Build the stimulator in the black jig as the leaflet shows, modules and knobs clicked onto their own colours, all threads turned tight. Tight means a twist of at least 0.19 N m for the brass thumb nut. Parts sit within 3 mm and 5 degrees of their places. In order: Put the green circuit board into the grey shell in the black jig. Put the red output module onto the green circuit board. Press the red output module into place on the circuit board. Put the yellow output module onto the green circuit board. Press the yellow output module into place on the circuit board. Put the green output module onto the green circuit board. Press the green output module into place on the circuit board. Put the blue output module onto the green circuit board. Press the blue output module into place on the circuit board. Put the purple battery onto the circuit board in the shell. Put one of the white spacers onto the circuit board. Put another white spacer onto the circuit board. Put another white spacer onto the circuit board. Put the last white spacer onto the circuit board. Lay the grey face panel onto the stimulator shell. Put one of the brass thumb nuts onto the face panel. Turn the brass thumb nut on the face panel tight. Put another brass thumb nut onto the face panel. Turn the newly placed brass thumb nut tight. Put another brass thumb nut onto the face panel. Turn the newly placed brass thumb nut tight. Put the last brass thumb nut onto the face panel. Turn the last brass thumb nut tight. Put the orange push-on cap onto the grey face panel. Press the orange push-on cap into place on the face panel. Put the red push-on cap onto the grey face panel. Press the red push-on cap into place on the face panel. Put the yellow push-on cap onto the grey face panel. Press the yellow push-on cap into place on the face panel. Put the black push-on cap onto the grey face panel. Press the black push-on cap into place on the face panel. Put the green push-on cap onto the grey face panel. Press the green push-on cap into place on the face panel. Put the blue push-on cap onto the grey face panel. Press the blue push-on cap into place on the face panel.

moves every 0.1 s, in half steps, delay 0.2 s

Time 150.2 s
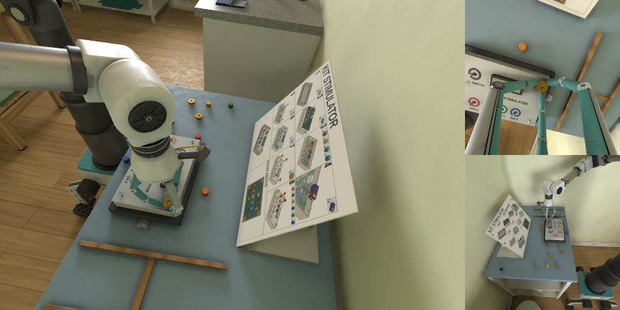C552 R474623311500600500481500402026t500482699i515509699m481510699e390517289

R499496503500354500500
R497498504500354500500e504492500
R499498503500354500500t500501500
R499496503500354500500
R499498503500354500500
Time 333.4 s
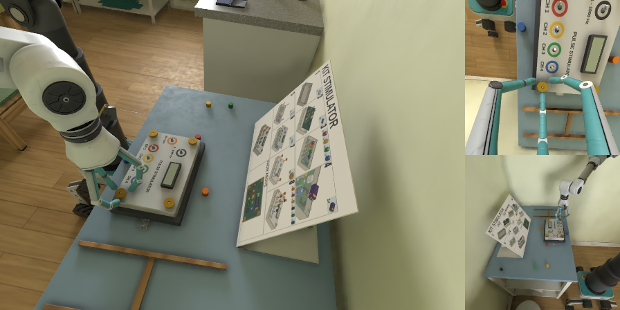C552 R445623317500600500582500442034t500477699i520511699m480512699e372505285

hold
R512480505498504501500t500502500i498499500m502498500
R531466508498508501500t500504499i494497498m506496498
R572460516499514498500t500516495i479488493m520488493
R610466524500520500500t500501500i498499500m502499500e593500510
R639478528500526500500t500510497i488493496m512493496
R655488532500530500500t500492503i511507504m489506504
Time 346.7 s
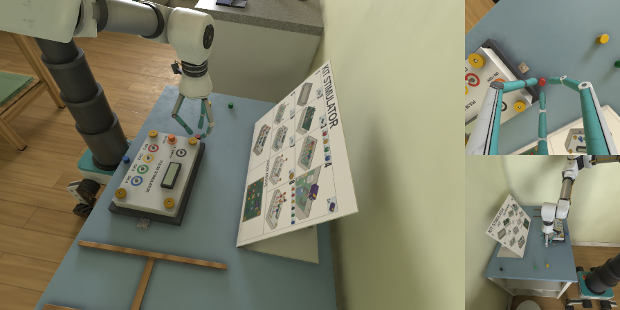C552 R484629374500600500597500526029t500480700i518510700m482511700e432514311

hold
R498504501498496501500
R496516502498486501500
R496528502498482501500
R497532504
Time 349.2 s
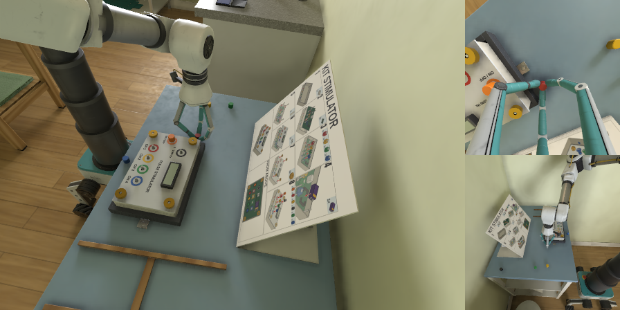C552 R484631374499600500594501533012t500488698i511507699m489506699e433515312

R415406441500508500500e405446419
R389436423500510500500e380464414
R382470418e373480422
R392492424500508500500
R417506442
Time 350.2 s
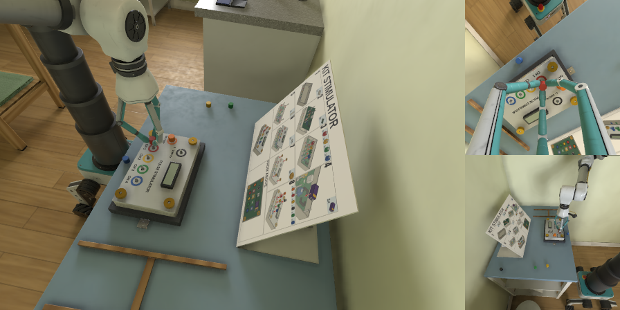C552 R456617353500600500597500526012t500488698i511507699m489506699e402506291

hold
hold
R498500501501500502500
R498502501
R499504503
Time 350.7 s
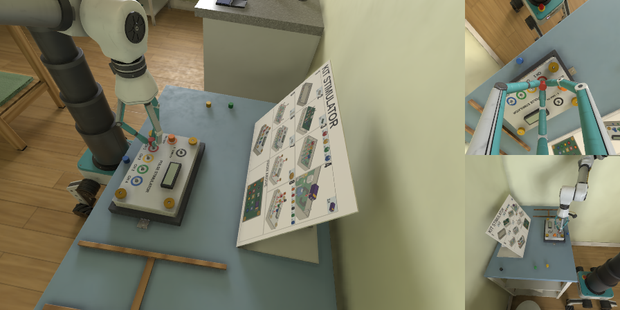C552 R456618353500600500597500526013t500488699i511507699m489506699e402506291

R499506503
R497510504
R497514504
hold
hold
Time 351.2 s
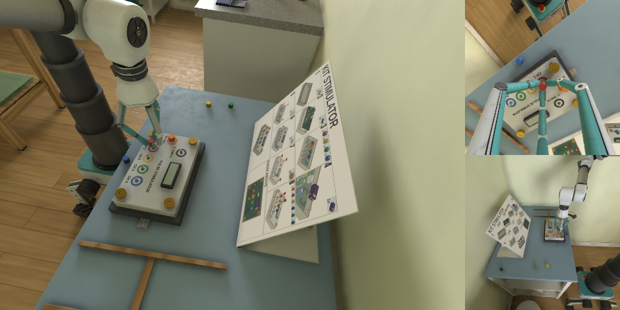C552 R456620353499600500597501526013t500488699i511507699m489506699e402507291

hold
hold
R498500501t500508498i487493495m513494495
R498502501t500503499i495498498m505498498
Rt500499500i501500500m499500500
Rt500499500i501501500m499500500
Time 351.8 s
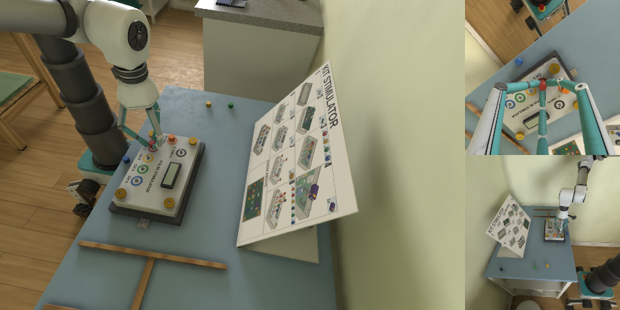C552 R456621353499600500597501526013t500487699i512507699m489507699e403508292

R499498503t500498500i501501500m499501500
Rt500498500i502501500m498501500
Rt500495500i504502500m496503500
Ri504502500m496502500
hold
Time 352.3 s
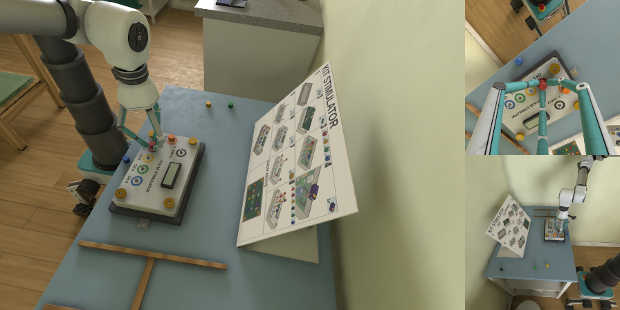C552 R456621353499600500597501526021t500484699i515508699m486509699e403508292

Rt500498500
R497494504
R497486504
R497478504t500504500i496498500m504498500
R497476504
R497480504i496498500m504498500
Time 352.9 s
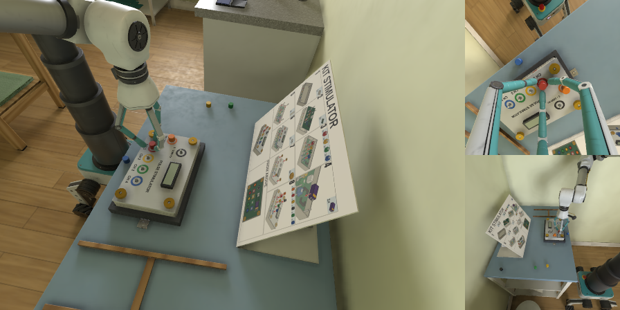C552 R456620353499600500597501526027t500480699i517510699m483510699e402507291

R499486503t500504500i496497500m504498500
R499496503i496497500m504498500
R499504503t500504500i496498500m504497500
R499512503t500504500i496498500m504497500
R497516504i496498500m504497500
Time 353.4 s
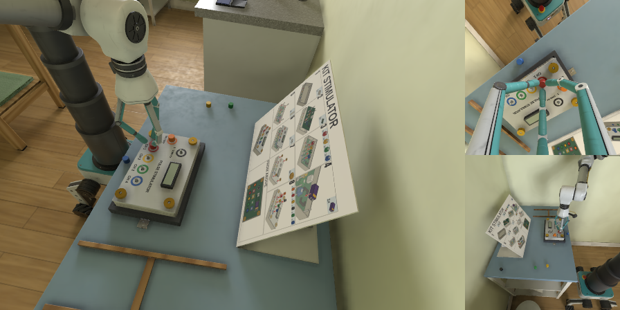C552 R456617353499600500597501526012t500487699i511506699m490506699e402506291

R497518504t500504500i496498500m504498500
R494520506t500504500i496498500m500501500
R493524504m500501500
Rt500504500i495498500
Rt500504500i500499500m500501500
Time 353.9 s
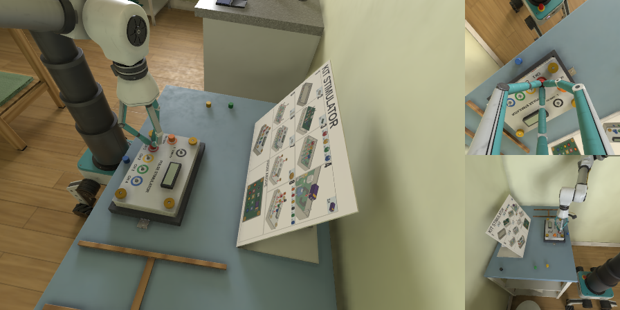C552 R456619354500600500597500526006t500491699i507504699m491504699e402507292

hold
Rt500504500i500499500
Ri501500501m499501501
R496518502t500495501i505501501m498502501
R497506504t500487500i511504500m493505501
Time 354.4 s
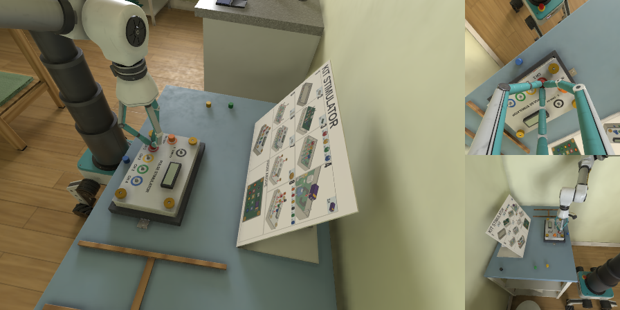C552 R456619353500600500597500526006t500492699i507505699m490505699e402508292

R500492504t500491501i507502501m497502502e493490495
R507478517500502500500t500486501i508504500m491506502e507486501
R517468536502504499500t500495500m492505501
R535470570500506500500t500498500i502502500m496503500
R551478597500510500500
R566486621500512500500m501499499e615510564
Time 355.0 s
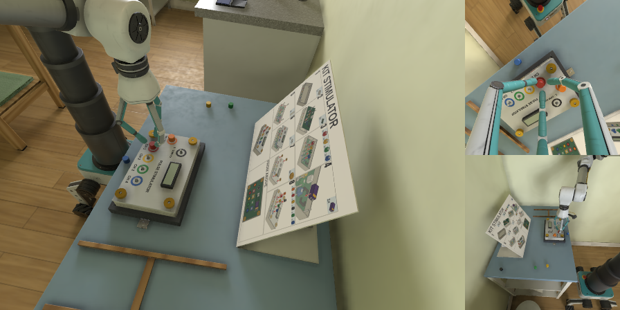C552 R458617357500600500597500524030t500478699i518510699m481511700e407506293

R570492633500514500500e622512578
R572496636500516500500m501499500
R573498638500516500500
R573498638501518497500
R572502636501516497500e594522606
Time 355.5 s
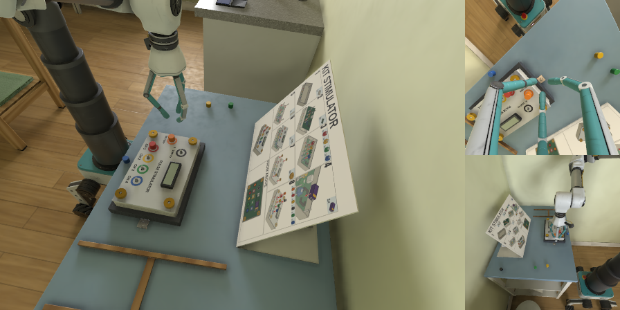C552 R471615381499600500599501515028t500479700i518510699m482510699e432509310

R570512633501516497500e585524609
R566526626500514500500
R553546601500512500500
R537560573500510500500
R521560541501508497500
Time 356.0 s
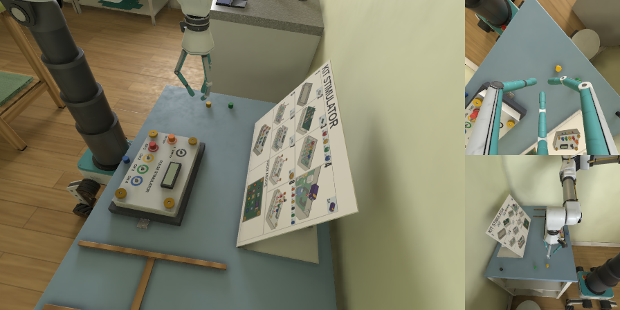C552 R486618408499600500600501504028t500479700i518510699m482510700e450515333

R508552519
R501532506
R499516503
hold
hold
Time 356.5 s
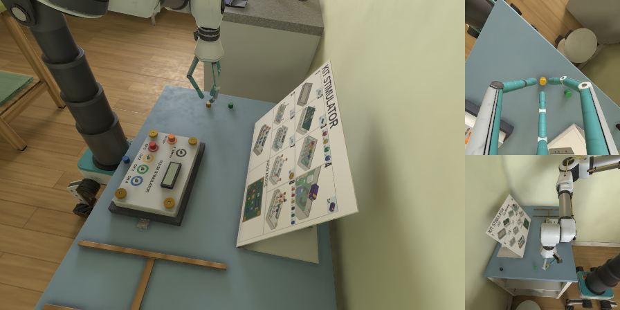C552 R490628415500600500600500500028t500479700i518510699m482510700e451522339

hold
hold
R498508501500520500500
R498518501500536500500e496514502
R498528501500534500500
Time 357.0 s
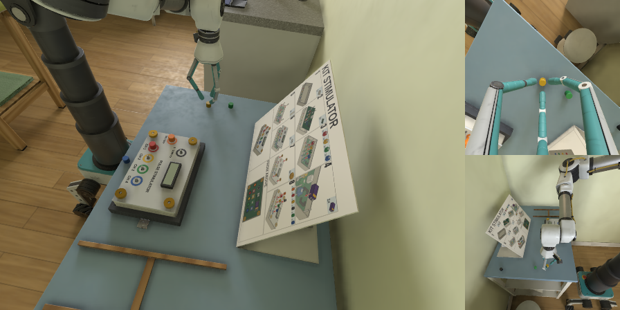C552 R490629415500600500600500498028t500479700i518510699m482510700e451522339

R499532503t500503500i498499500m503498500
R497526504500508500500t500505500i496498500m505497500
Rt500505500i496498500m505497500
Rt500505500i496498500m505497500
Rt500505500i496497500
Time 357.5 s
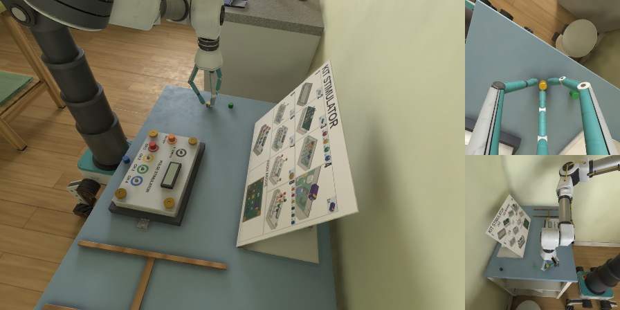C552 R490635415499600500598501482019t500484700i514508699m487507700e450526340

Rt500502499i497498499m504498499
Rt500507497i491495496m510495496
Rt500511495i485491493m516491492
Rt500513495i483491493m517490492
hold
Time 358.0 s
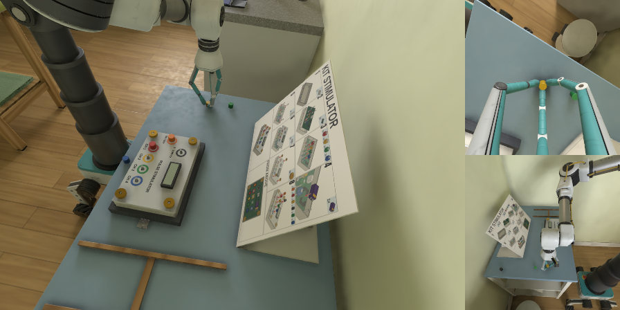C552 R490635415500600500598500482013t500487699i512507699m489506699e450526340

Rt500511496
Ri483490493m516492493
Rm517492493
hold
hold
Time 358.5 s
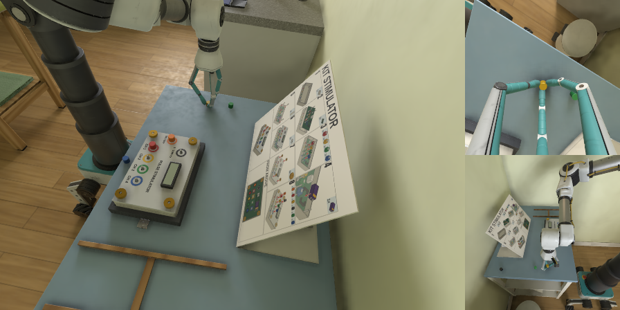C552 R490635415500600500598500482012t500488698i512508699m490505699e450526340

R498476501
R496452497500502500500
R490418481499504498500
R477402460500506500500m517493494
R460406428500508500500e463440413
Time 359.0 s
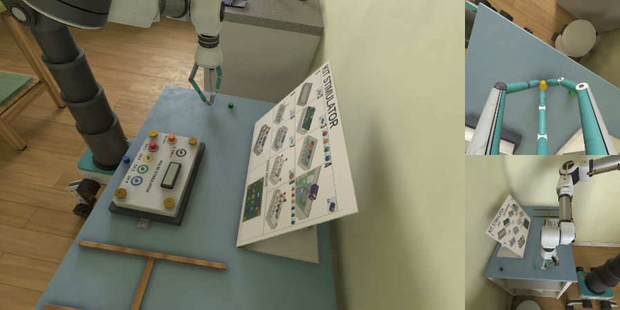C552 R490629414500600500598500481012t500488698i512508699m490505699e450523338

R445426400498508501500e442448395
R434454379498508501500e424456386
R429478370498508501500
R427490367499510503500
R427496367501510502500
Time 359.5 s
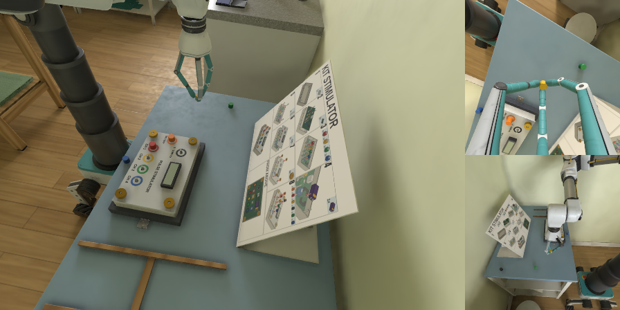C552 R480615394501600500597500476013t500488698i512507699m490506699e438513317

R427498367500510500500e378478402
R427498366498510501500
R428498368498508501500
R431500374498508501500
R438502386498506501500
